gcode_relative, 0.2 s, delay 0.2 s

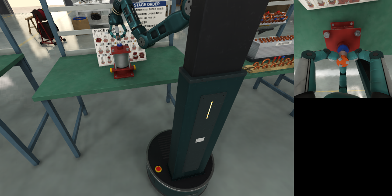R 472 340 1037, -1 0 -100, -55 -84 1, 24, tips 0 -21 135, 17 10 136, -18 10 136. Base. Camera -584 349 1328, 78 -14 -62, -20 -98 -3

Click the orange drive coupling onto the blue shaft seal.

G91 G1 X-0.1 Y-0.3 Z-3.7 A0.0 B0.0 C0.0 S10.0
